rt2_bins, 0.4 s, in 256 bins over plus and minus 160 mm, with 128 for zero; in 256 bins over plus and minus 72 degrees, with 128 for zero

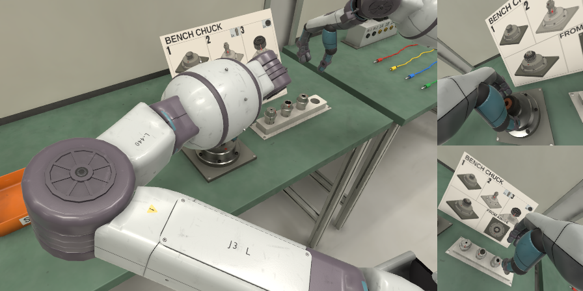R 776 -68 211, 0 0 -100, 98 20 0, 45, tips 21 25 153, 30 91 155, 6 91 154. L 712 251 94, 0 1 -100, -82 -57 -1, 64, tips 22 -16 153, 30 -101 154, 6 -100 155. Camera 111 528 669, 66 -30 -69, -39 -92 3

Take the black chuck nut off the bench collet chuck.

0 128 128 128 128 128 128 158 128 128 128 128 128 128 128 128 128 128 128 128 129 128 104 146 127 126 128 128 131 128 128 132 128
